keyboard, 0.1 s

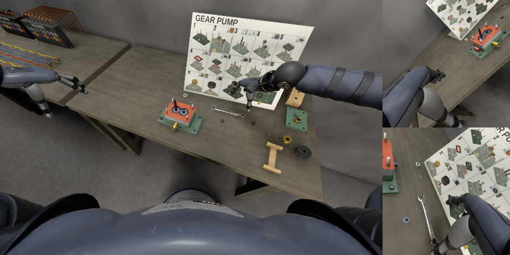R 218 438 408, 0 100 -1, -38 1 92, 96, tips 15 -12 123, 24 106 124, 6 106 125, -10 40 66, -21 39 59. L -391 317 290, 0 100 0, -52 0 -86, 96, tips 15 12 123, 21 -106 124, 4 -106 125, -13 -107 122, -28 -104 102. Base. Head 1 58. Camera 1410, 0 85 52, 100 0 0

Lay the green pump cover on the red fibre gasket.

R> d23 f3 s2 q3
